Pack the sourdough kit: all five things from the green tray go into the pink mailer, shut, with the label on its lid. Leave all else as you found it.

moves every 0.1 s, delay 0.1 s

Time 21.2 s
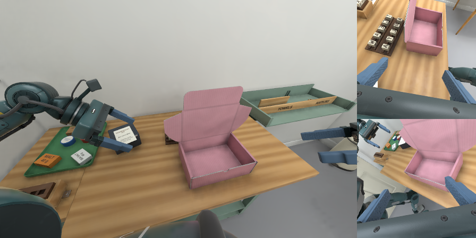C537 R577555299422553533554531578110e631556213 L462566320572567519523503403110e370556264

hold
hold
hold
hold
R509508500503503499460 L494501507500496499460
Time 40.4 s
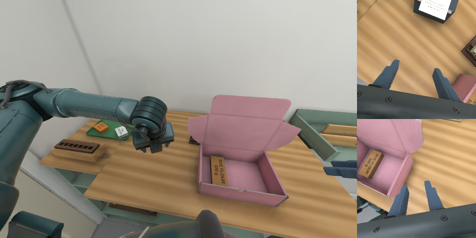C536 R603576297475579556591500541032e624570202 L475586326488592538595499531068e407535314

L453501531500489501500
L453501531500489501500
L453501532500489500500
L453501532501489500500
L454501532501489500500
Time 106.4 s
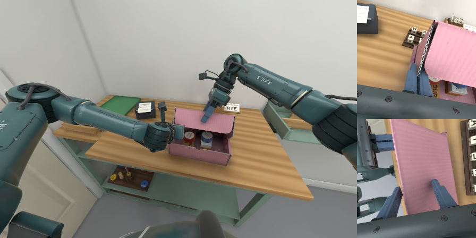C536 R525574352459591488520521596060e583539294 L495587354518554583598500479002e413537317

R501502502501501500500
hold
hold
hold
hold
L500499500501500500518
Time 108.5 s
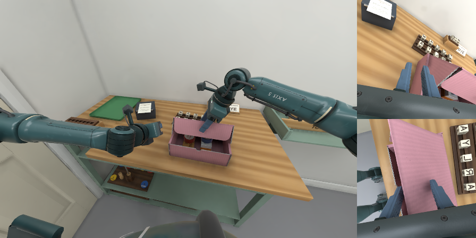C536 R524581347465592516524492597053e596541288 L476583351526548584594467490020e389541301

R500512496509500498500 L493496505499496491500e488549481
R500511497508500498500 L491498505499496492500e492547481
R501510497507500498500 L493497505500496493500e495533485
R501511497508500498500 L494497505499496492500e496524487
R500514497510500497500 L492496507499495487500e497517486
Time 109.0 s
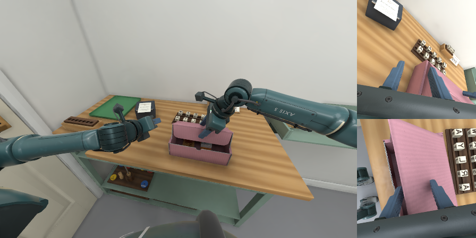C536 R523585345469590531523475594053e601542285 L472580354527546585588452497048e384558292

R500515497512500497500 L492495507498493484500e496517486
R500514497510500497500 L492494508498492483500e498522486
R500511497506500499500e504501497 L492495508497492482500e500520487
R500509495497500501500 L492495508498492482500e500519487
R499506492490500502509 L493495507498492482500e502519489
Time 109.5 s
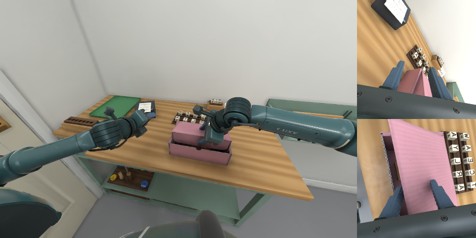C536 R523590343472585545521459589054e604544283 L468578357529542586572431509048e382568285

R498505489486500503500 L493495508497492482500e503518490
R498504490486500503516 L492495508497492483500e503515492
R498504492490500502500 L491496509497492483500
R499504496495500501508 L490496511498493483500
R499503497 L488496513498493482500
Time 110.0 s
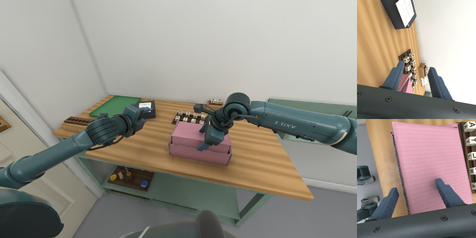C536 R522592339469590529522477595075e603544283 L464576361529537588544413522048e383576280

R500503499 L486497515497493482500
R500508498 L482498520497492482500
R499512497 L477498525497493483500e498501495
R499514496 L470500531497494485500e495495496
R499513497 L465501536498495487500e495492499
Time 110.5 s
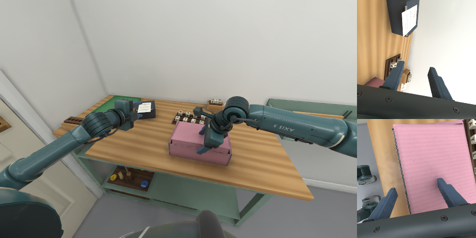C536 R521595337468590528522478595081e603546283 L453574372528532591507405531048e383579276

R500512498 L464503538499497491500
R500510498 L467503535499499495500
R500508498 L474503527
R500507499 L483502517
L492501508501501500500
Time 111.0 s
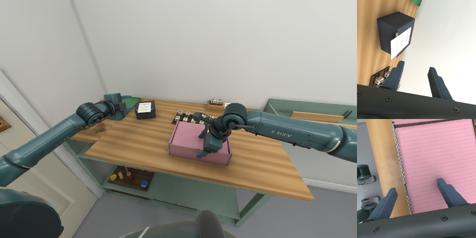C536 R521599337468590529522478595081e603548283 L437576390529530591494406533048e381574278

R500501499498501500500
R500492498 L500501500500500500500
R501479497 L501500500
R507464497499503502500
R516461497498506503500
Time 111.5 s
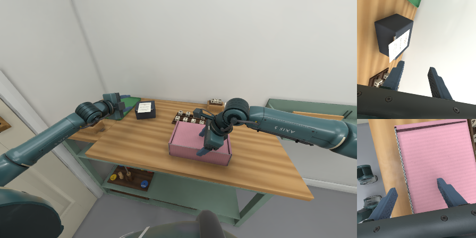C536 R522594336468591528523479595080e603546283 L436576391529530591494406533048e381573278

R528469498496511505500
R536481500495514506500
R541487501494516507500
R540490501495515507500
R538491501495515506500
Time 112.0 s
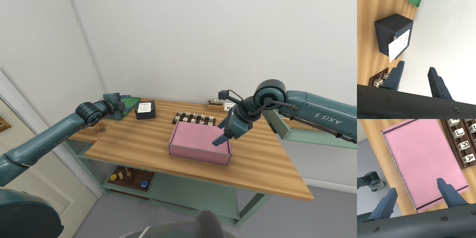C536 R539581335465589528546490588080e614541273 L436576391529530591495406533048e381574278

R534492501495513505500
R526494501496510504500
R517497500498506503500
R508498500499503501500
R502499500500501500500
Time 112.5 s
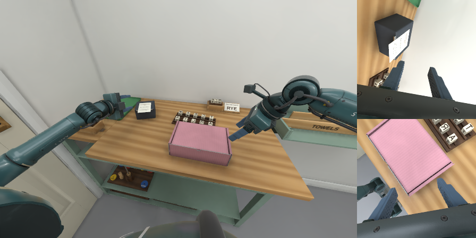C536 R553577335463588529562500578080e621542264 L436576391529530591495406533048e381574278

hold
hold
R498499507500500500460 L504508502
R496498514500500500460e493496511 L508518505
R494497521500499500460e489495516 L513529509
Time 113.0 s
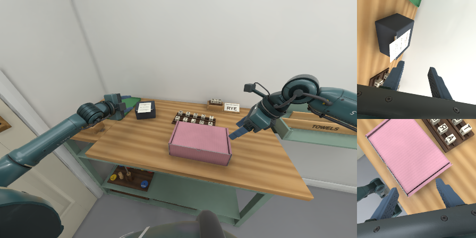C536 R552577336463588529562500578075e621542264 L436577391529530591495406533048e381574278

R494497522500499500460 L515533512
R495497519500500500460 L516534514e521522509
R496497514500500500460 L514530515e520518510
R498499507500500500461 L511519517e518511513
R500500502 L509512520e516506515
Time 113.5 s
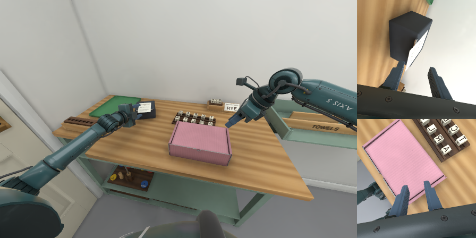C536 R550576346463588529562500579026e615540272 L445595398529530591495406533048e391585282

L506506519500499500500e514502515
L504505514
L502502508
hold
hold
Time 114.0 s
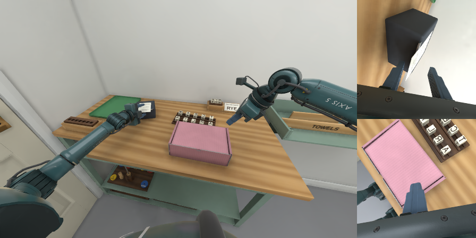C536 R550576346463588529562500579000e615540272 L447597405529530591495406533048e398587288

L500500499500500500460
L500500500500500500460
L500500500500500500460
L500500500500500500463
hold
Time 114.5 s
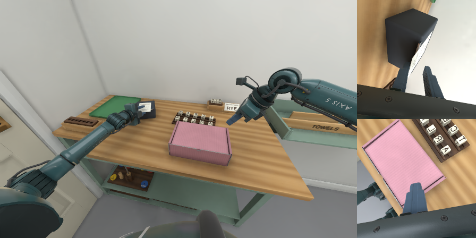C536 R550576346463588529562500579000e615540272 L447597405529530591495406533023e398587288

hold
hold
hold
hold
hold
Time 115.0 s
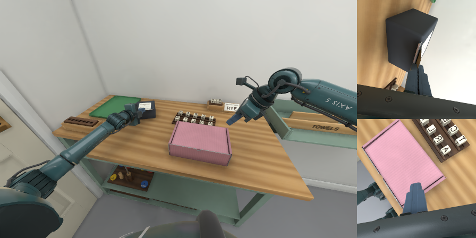C536 R550576346463588529562500579000e615540272 L447598405529531591495406533000e398587288

hold
hold
L499500501
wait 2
L500490498500500499500
L500479495
L502472492500502499500
L503471490500504499500
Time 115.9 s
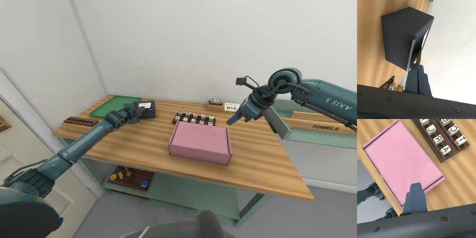C536 R550576346463588529562500579000e615540272 L447593404529530591495406533000e396586288

L506468485500509500500e478472499
L509466480500514500500e472463497
L512474479500518500500e475464496
L516485479500519500500
L518491481500520500500
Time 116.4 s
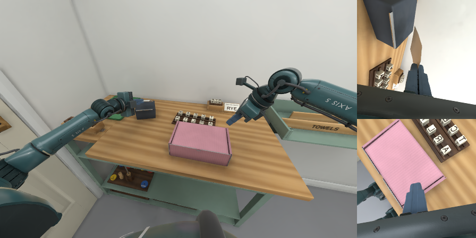C536 R550576346463588529562500579000e615540272 L451577396546530583501406534000e386572288

L519494481500520500500
L520496482500520500500
L521498481500520500500
L521498481500520500500
L521499481501520500500
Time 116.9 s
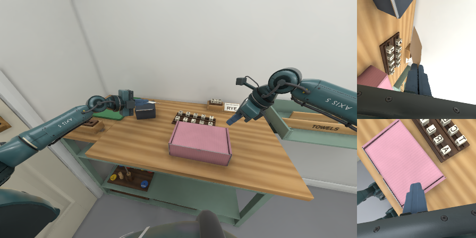C536 R550576346463588529562500579000e615540272 L461574386572531562513406532000e383567288

L520499481501520500500
L520500481500520500500
L520500481500520500500
L521500482501520500500
L521500482501520500500
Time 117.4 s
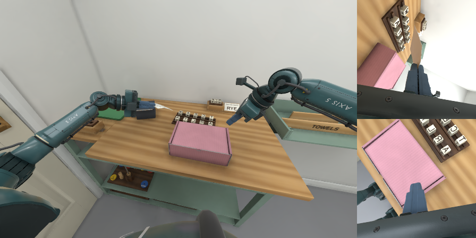C536 R550576346463588529562500579000e615540272 L472574376590530532523406525000e390572292

L521501482500520500500
L522502483500520500500
L523502484500519501500
L524503484500519501500
L524503485500520500500
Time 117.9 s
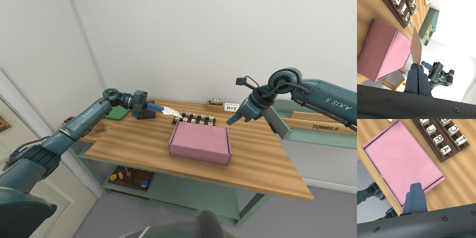C536 R550576346463588529562500579000e615540272 L483574366595530497530406514000e400574301

L526504486500520500500
L527504487500519500500
L529504487500519500500
L530505488501519500500
L531506491501519500500
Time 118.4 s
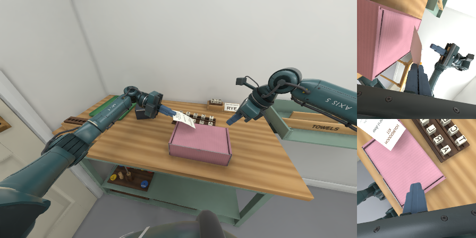C536 R550576346463588529562500579000e615540272 L497576359588530463533406503000e417573312

L531507493500518500500
L525505495500514501500
L518504496501509501500
L508502498500504500500
L502501499500501500500
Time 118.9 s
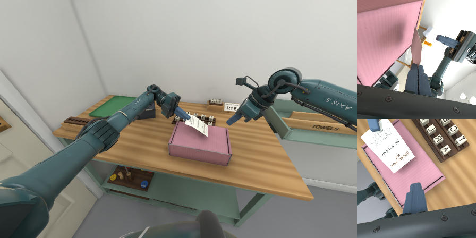C536 R550576346463588529562500579000e615540272 L511579355574531440533406492000e439566319

hold
L500500501
hold
hold
R491504502 L499507501
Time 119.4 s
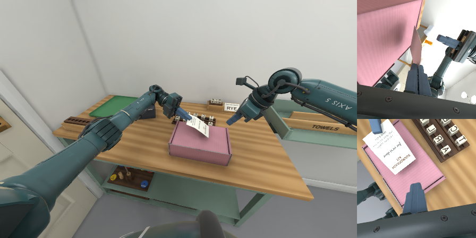C536 R550576346463588529562500579000e615540272 L512579355574531440533406492000e441566319

R480510505 L498514501
R468516508 L496518502
R462519509 L495517502
R463520508 L494517502
R470521507 L493516502
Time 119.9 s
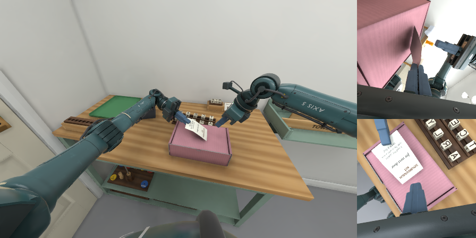C536 R538582349463588529562500579000e608542279 L510585355574530440532406492000e442567319

R477520506501500500500 L493514502
R483520504 L494513501
R488518503 L496511501
R491515502 L498508500
R495509501 L500504500
